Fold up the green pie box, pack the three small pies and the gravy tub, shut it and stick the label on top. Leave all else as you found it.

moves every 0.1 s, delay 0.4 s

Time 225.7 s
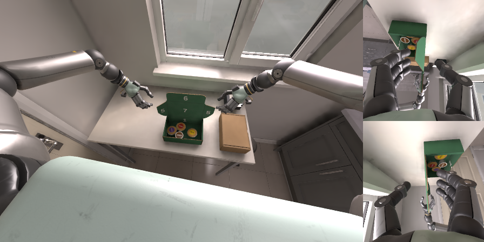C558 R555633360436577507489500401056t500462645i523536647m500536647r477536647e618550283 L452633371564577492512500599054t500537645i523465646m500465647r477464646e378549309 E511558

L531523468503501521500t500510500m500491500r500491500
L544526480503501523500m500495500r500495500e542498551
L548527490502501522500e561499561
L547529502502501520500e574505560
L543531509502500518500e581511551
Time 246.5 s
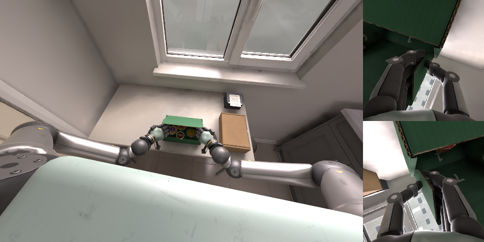C558 R528661338478546586405471491000t500490644i523505647m500507646r477507647e614602259 L474662346544546577411529534000t500510645i523494646m500494647r477495647e378591295 E511558

R500499499500500500500
hold
Rr500490495 L500499499
hold
R500499499500500500500
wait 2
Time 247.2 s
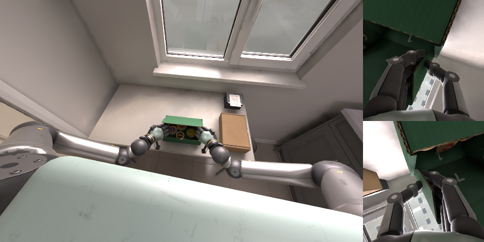C558 R528661338478546586405471492000t500490644i523504647m500507646r477507648e614602259 L474662345544546577411529534000t500510645i523494646m500494647r477495647e378590294 E511558

hold
Rt500505498i500496498
Rt500502499i500498499m500498499r500496498
Rt500499500i500501500m500501500r500501500
Lt500491496i500501499m500508496r500509495
Rt500499500i500501500m500501500
R500500499t500499500i500502500m500501500r500500499
